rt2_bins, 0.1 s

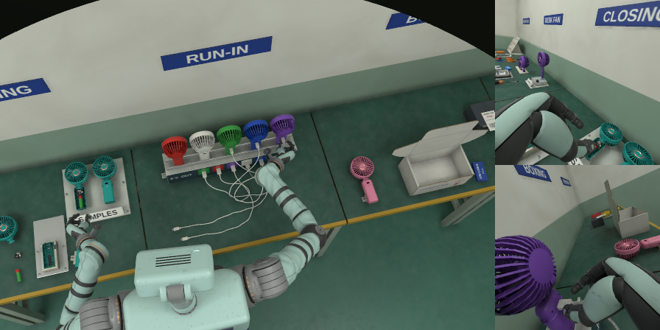R 574 -461 175, 91 -9 -40, -15 -98 -12, 8, tips 10 25 104, 13 55 105, 5 37 57. L 402 309 277, 78 -25 -58, -29 -96 1, 11, tips 13 -23 104, 13 -56 106, 5 -36 62. Base. Camera -224 -93 1894, 39 -11 -91, -22 -97 2

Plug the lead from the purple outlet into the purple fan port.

0 127 128 128 128 128 128 223 128 128 128 128 128 128 128 128 129 128 128 128 128 128 128 220 128 128 128 128 128 128 128 128 128 128 128 128
